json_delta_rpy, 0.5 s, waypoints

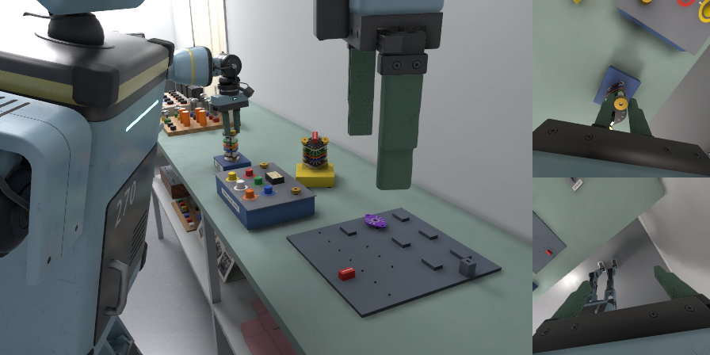R 397 -312 441, 0 0 -100, 0 -100 0, 110. L 174 770 146, 1 -1 -100, -79 -61 0, 25. Base. Camera 325 -639 547, -3 93 -37, 100 2 -4

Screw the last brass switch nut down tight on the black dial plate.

{"right": {"position": {"x": 0.2, "y": -0.1, "z": 0.0}}, "left": {"position": {"x": 0.6, "y": -0.2, "z": 0.2}, "rotation": {"roll": -0.2, "pitch": 0.7, "yaw": 62.3}}}
